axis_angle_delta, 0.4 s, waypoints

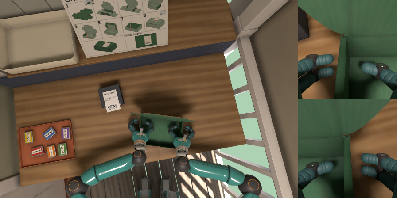R 604 -100 34, 77 -9 -64, -11 -99 1, 43, tips 0 -31 130, 12 30 131, -12 30 131. L 629 125 31, 77 -1 -64, -10 -99 -10, 44, tips 0 31 130, 12 -30 131, -12 -30 130. Base. Camera 601 95 1089, 14 -1 -99, 2 -100 1

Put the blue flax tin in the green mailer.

right position: 0.0 0.0 3.1; gripper: 4.5; thumb: 0.0 -0.1 0.0; index: 0.0 0.1 0.0; middle: 0.0 0.1 0.0
left position: 0.0 0.0 3.3; gripper: 4.5; thumb: 0.0 0.1 0.0; index: 0.0 -0.1 0.0; middle: 0.0 -0.1 0.0
base: 0.0 0.0 0.0
